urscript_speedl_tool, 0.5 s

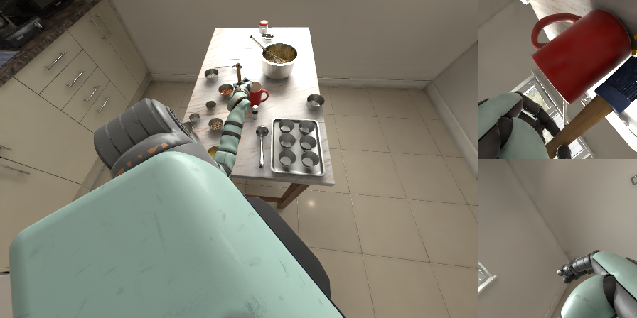R 336 20 268, -13 25 96, 99 8 11, 81, tips 13 -10 103, 18 89 104, 3 90 105. L -23 489 658, -48 18 86, -87 3 -50, 5, tips 15 -26 91, 15 -51 92, 5 -37 54. Head 52 60. Camera 1416, -5 89 46, 100 5 0

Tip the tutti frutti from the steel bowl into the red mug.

speedl(in_tool([0.000, -0.001, 0.000, 0.00, 0.00, 0.00]), a=5) # right
rq_move(0) # right
set_thumb([0.000, 0.000, 0.000]) # right
set_index([0.000, 0.000, 0.000]) # right
set_middle([0.000, 0.000, 0.000]) # right
speedl(in_tool([-0.013, -0.023, 0.017, 0.65, -0.02, 0.05]), a=5) # left
rq_move(255) # left
set_thumb([0.000, 0.000, 0.000]) # left
set_index([0.000, 0.000, 0.000]) # left
set_middle([0.000, 0.000, 0.000]) # left
set_head([0.00, 0.00])
